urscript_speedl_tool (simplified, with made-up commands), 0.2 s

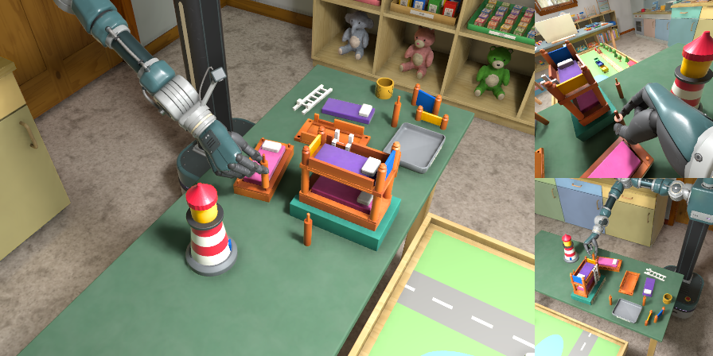R -34 727 770, 72 68 12, 16 0 -99, 5, tips 15 31 124, 16 57 126, 7 45 63, -10 42 56, -22 42 51. Base. Camera 832, -2 70 71, 100 3 0

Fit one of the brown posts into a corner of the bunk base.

speedl(in_tool([-0.006, -0.003, 0.016, 0.00, -0.03, 0.02]), a=5)
rq_move(255)
set_thumb([0.000, 0.000, 0.000])
set_index([0.000, 0.000, 0.000])
set_middle([0.000, 0.000, 0.000])
set_ring([0.000, 0.000, 0.000])
set_little([0.000, 0.000, 0.000])
set_base([0.000, 0.000, 0.00])
